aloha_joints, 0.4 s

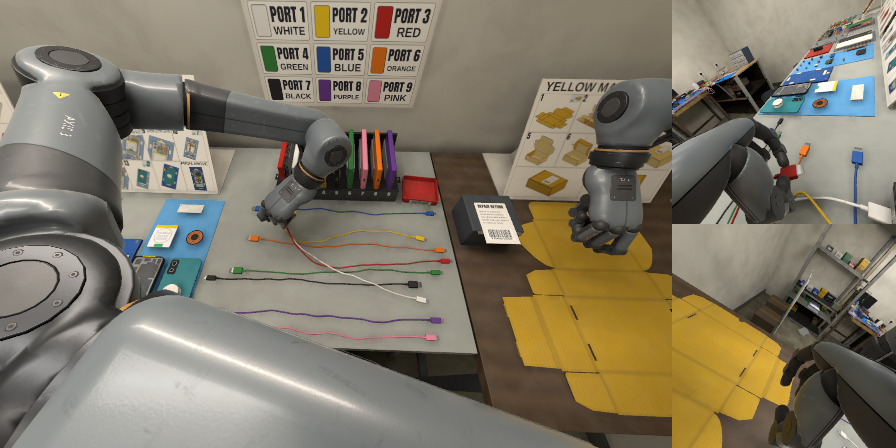R joints 107 68 -128 79 -59 99 5, 485 -345 165, 3 -9 -100, -98 -21 -1, 13, tips 17 26 108, 26 67 109, 6 44 75, -13 40 67. L joints 76 64 -93 101 -85 105 28, 397 254 77, 7 20 -98, 88 -47 -4, 2, tips 17 -33 108, 25 -59 110, 6 -45 64, -14 -43 56. Torso joints 635. Base. Head 18 58. Camera 116 22 575, 51 17 -84, 31 -95 0
[1.326, 1.120, -1.622, 1.767, -1.486, 1.838, 0.484, 0.02, 0.017, -0.033, 0.108, 0.025, -0.059, 0.110, 0.006, -0.045, 0.064, -0.014, -0.043, 0.056, 1.864, 1.185, -2.238, 1.386, -1.024, 1.730, 0.080, 0.13, 0.017, 0.026, 0.108, 0.026, 0.067, 0.109, 0.006, 0.044, 0.075, -0.013, 0.040, 0.067, 0.635, 0.000, 0.000, 0.000, 0.318, 1.005]

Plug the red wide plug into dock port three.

[1.418, 0.947, -1.727, 1.727, -1.643, 1.783, 0.255, 0.00, 0.019, -0.043, 0.103, 0.024, -0.050, 0.104, 0.006, -0.045, 0.063, -0.014, -0.043, 0.056, 1.865, 1.185, -2.237, 1.387, -1.023, 1.731, 0.081, 0.14, 0.017, 0.026, 0.107, 0.026, 0.067, 0.109, 0.006, 0.044, 0.075, -0.013, 0.040, 0.067, 0.635, 0.000, 0.000, 0.000, 0.319, 1.005]
